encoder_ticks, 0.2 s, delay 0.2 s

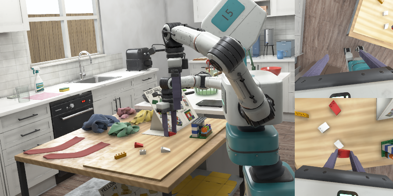R joints 85 62 -78 117 -89 98 -83, 399 -273 109, 0 0 -100, -67 -74 0, 47. L joints 154 40 -112 104 141 -101 60, 325 181 371, 0 0 -100, 0 -100 0, 128. Torso joints 373. Base. Camera 259 1450 657, 14 -97 -20, -99 -12 -8
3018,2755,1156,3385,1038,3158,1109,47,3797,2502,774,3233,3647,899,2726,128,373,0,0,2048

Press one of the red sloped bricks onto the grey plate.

3030,2913,1194,3439,1086,3186,1210,36,3797,2502,774,3233,3646,899,2726,128,373,0,0,2048
